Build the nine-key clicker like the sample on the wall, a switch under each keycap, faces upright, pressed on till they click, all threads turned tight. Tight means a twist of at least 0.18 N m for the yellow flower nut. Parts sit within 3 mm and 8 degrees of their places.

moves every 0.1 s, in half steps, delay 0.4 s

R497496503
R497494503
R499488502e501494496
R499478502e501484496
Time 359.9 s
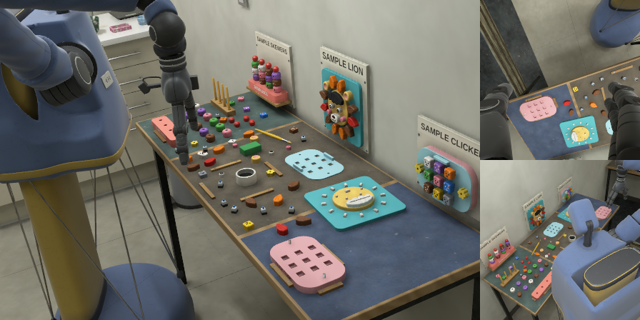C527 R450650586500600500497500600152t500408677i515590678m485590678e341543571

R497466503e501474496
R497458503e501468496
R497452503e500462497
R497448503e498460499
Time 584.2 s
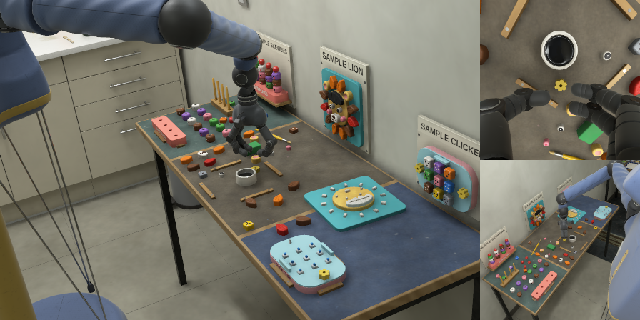C527 R485716689500600501414500552028t500474659i515525661m485524660e456583596

R497498500
hold
hold
R497518500500498500500
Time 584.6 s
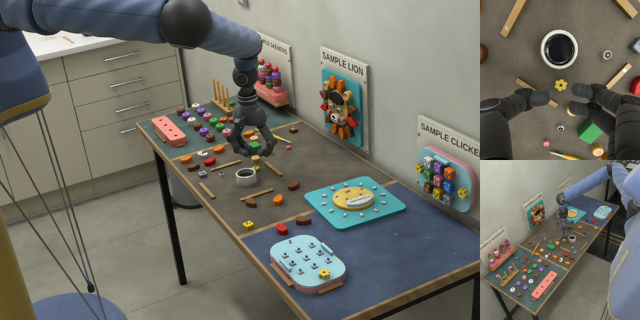C527 R486717689500600501414500552028t500474659i515525661m485524660e457583596

R497538503500496500500
R497546503498496499500
R496544502
R496532502
R496520499
R497510497
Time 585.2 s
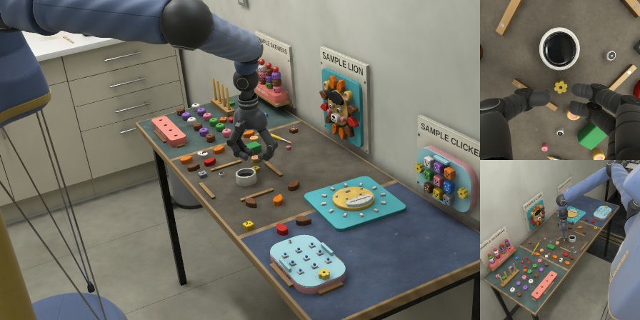C527 R486723690500600500413500550028t500474659i515525661m485524660e458586599

R496506499
R497502500
hold
hold
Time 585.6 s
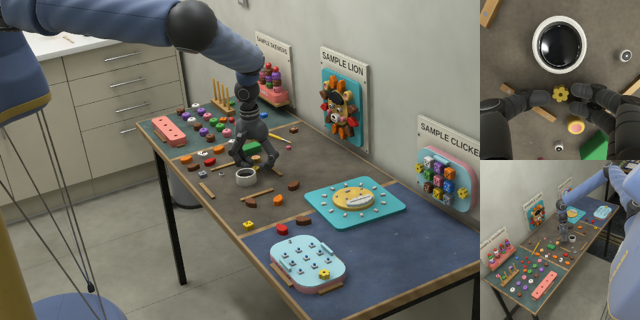C527 R485730690500600500413500550028t500474659i515525661m485524660e459588601

hold
hold
hold
R496496499
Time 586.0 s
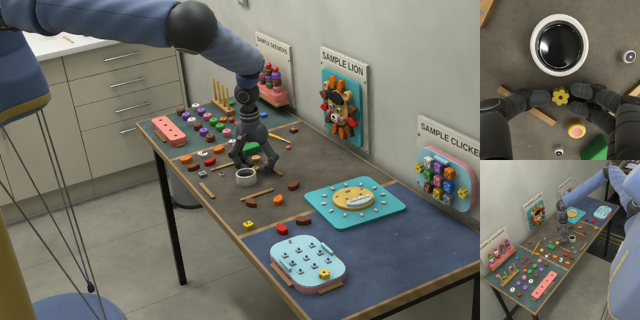C527 R485731690500600500413500550028t500474659i515525661m485524660e459588601

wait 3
Rt500504500i500494499m500495500
R498496499
Ri500495500m500495500
R497496500t500503500i500495500m500495500
Rt500503500i500495500m500495500
Rt500499500i500495500m500500501
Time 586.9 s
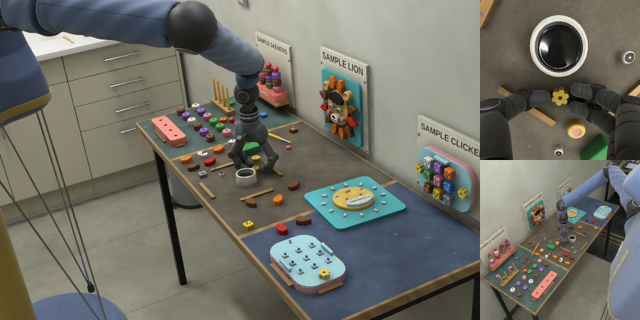C527 R485731690500600500413500550024t500476659i515522660m485522660e459588601

Ri500495500m500501500
Ri500495500
Ri500498500
Rt500504499i500499499m500497499
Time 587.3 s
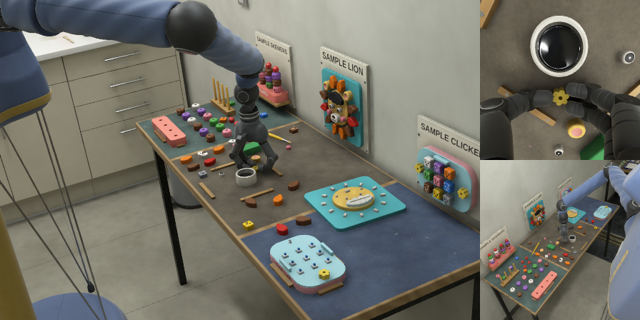C527 R485730690500600500413500550016t500479659i515516660m485518661e459588601

Rt500506497i500499498m500495498
Rt500505498
R497492500t500505498i500497498
R497484500t500505498m500495498
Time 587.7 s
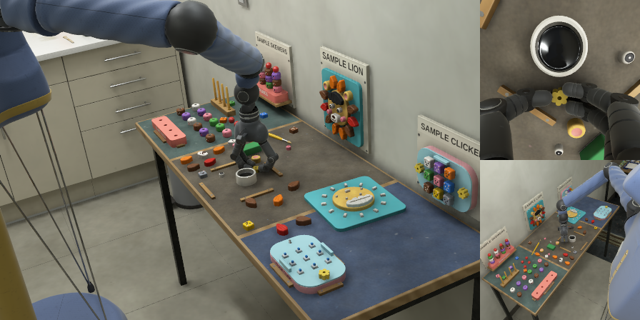C527 R485731690500600500413500550016t500477659i515512660m485519660e459588601

R497472500i500496498
R497458500t500506497i500495498m500493497
R497448500
R499444502
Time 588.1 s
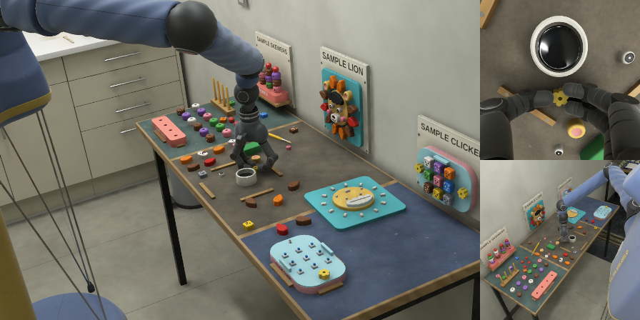C527 R485730690500600500413500550013t500479658i515513659m485518660e459588601

R499452492499494502500t500507497
R502470476499484502500t500508497i500495498m500492497
R507482447500468500500t500509496m500492496
R512482409500450500500i500494497m500491496
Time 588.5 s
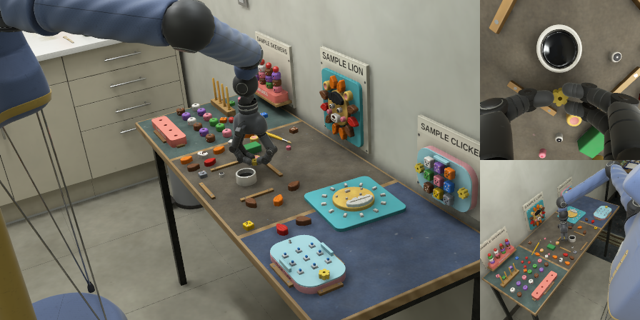C527 R485721690501600500413500550013t500479658i515512659m485518660e457585597

R515482383500438500500
R516488379500434500500
R515496380500432500500
R516498382500430500500
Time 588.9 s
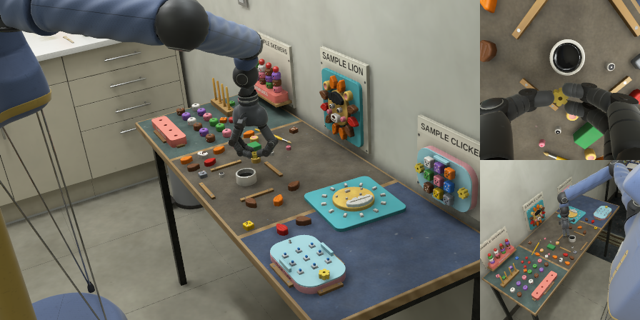C527 R486715684500600500407500538012t500480659i515512660m485518661e454583591

R516496382500432500500
R516496382498434499500e444494445
R516496382498434499500
R515496380500432500500
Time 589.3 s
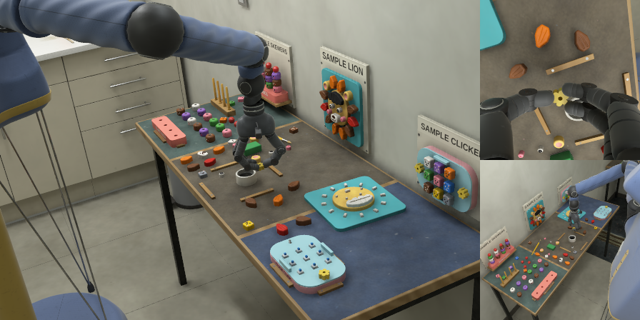C527 R490713658500600500401500490012t500480659i515512660m485518661e441580573

R516496382501432498500
R516498382501432498500
R516498382498432499500
R516496382498432499500
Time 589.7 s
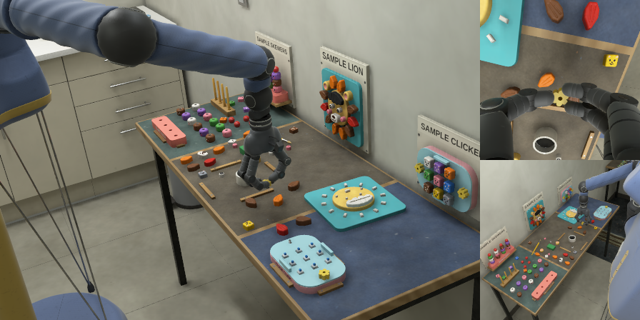C527 R495713628499600500423499437012t500480659i515512660m485518661e426577558

R515496386498434499500
R513496389498438499500e474514479
R511498411501448498500
R509500432501460498500
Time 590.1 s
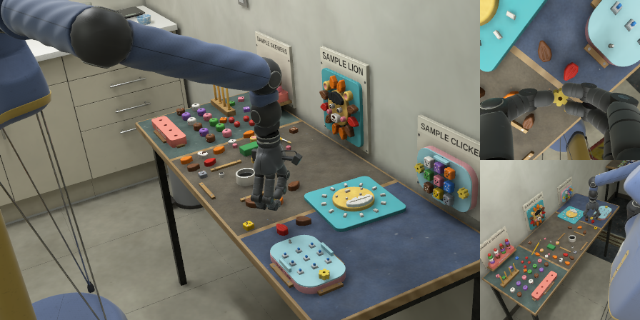C527 R499714601499600500464500407012t500480659i515512660m485518661e417573551

R502502463498478499500
R501498493
Rm500490495
hold
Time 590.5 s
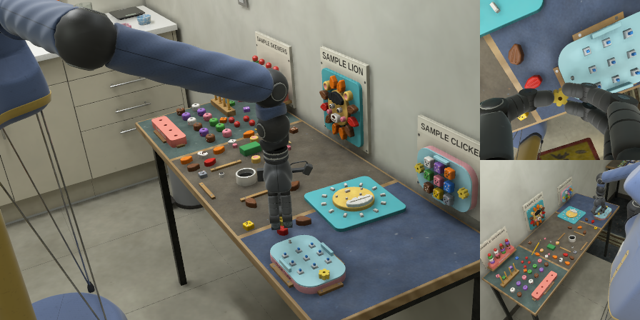C527 R502714582500600501502501400012t500480659i515512660m485518661e413574547

hold
hold
hold
R496498502
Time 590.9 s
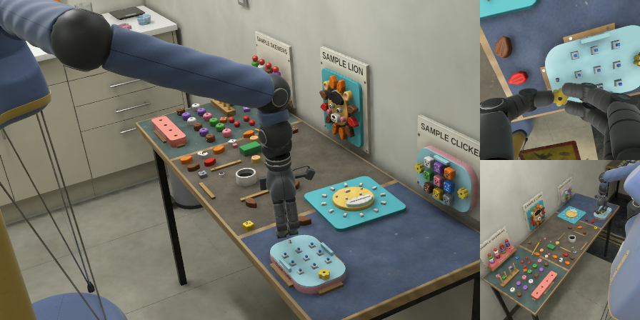C527 R503714577500600500512500401012t500480659i515512660m485518661e412573547

hold
hold
hold
R508508506
R515522510
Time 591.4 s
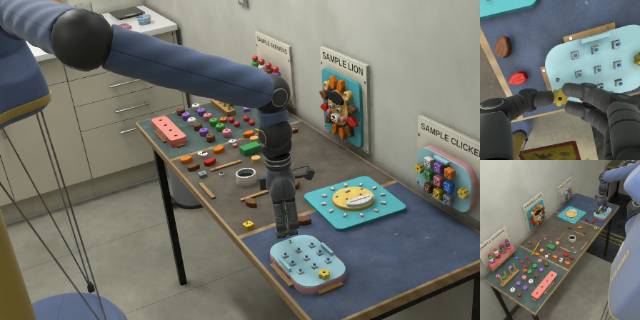C527 R503714577500600500512500401012t500480659i515512660m485518661e412574547

R515528510
R509524505500500500500
R503518503
R497510500
R496506502
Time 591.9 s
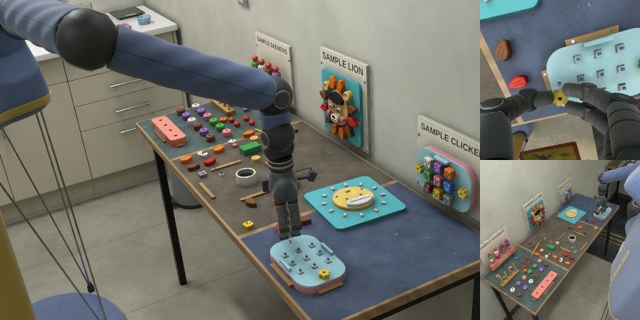C527 R505717578500600500512500401012t500480659i515512660m485518661e415574549

R497506500
R497504500
R497504500
hold
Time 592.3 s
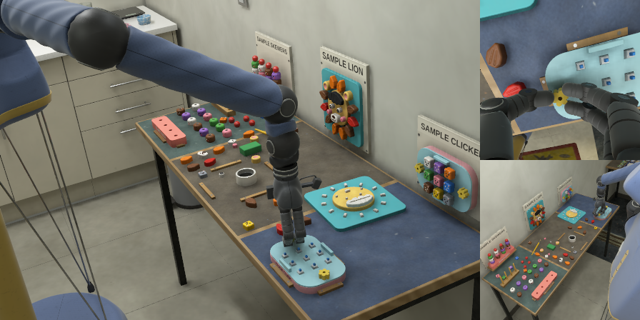C527 R506722579499600500512500401012t500480659i515512660m485518661e418575552

Ri500496499
hold
hold
R497500500500540500500
